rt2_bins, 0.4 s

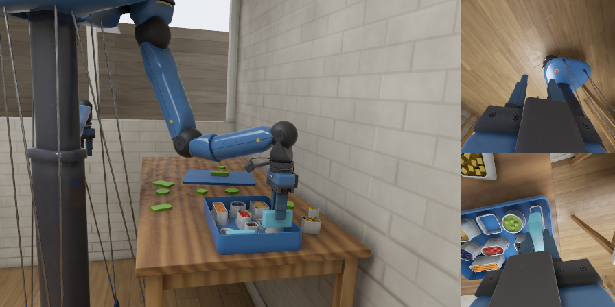R 53 -677 100, 0 0 -100, -79 -61 0, 23. L 329 399 108, 0 0 -100, 0 -100 0, 42. Base. Camera -833 -949 434, 89 43 -18, 44 -90 4

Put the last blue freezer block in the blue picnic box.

0 129 127 107 127 129 128 255 128 128 128 128 128 128 140 128 128 128
